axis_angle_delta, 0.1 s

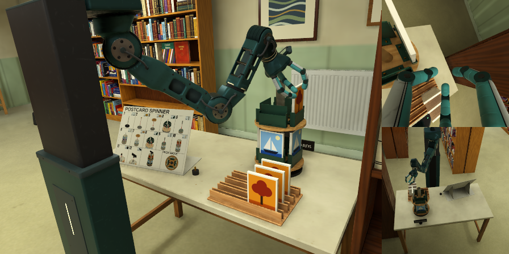R 550 -332 1107, 29 -55 -78, -77 -62 15, 35, tips 0 -26 152, 22 13 152, -23 13 152. Base. Camera -429 -679 1333, 71 62 -32, 64 -77 -8

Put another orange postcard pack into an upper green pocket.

position: -4.3 0.8 -4.1; rotation: -0.11 -0.20 -0.97 15.4; gripper: 3.5; thumb: 0.0 0.0 0.0; index: 0.0 -0.1 0.0; middle: 0.1 0.0 0.0
base: 0.0 0.0 0.0
